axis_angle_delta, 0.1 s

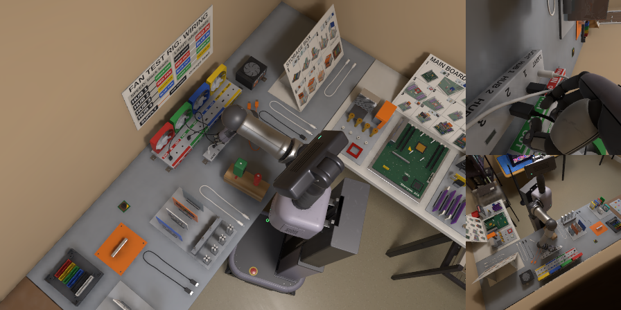R 420 -301 852, 54 -20 -82, 34 94 0, 7, tips 15 25 91, 15 54 91, 5 36 62, -8 34 56. Base. Camera 221 376 2443, 7 -36 -93, -95 -30 5

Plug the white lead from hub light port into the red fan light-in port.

position: -0.6 0.2 0.9; gripper: 0.7; thumb: -0.1 0.0 0.0; index: -0.1 0.0 0.0; middle: 0.0 0.0 -0.1; ring: 0.0 0.0 0.0
base: 0.0 0.0 0.0
